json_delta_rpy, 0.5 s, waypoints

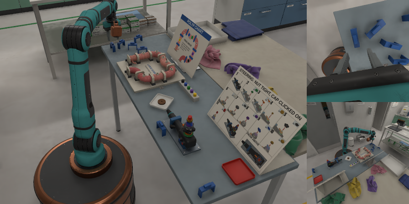R 577 404 957, 0 -1 -100, 96 -28 0, 53. Base. Camera -420 -1108 1848, 52 58 -63, 74 -67 0

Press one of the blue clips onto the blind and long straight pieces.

{"arm": {"position": {"x": 7.5, "y": 30.6, "z": -20.9}, "rotation": {"roll": 0.6, "pitch": 0.0, "yaw": -2.2}}}
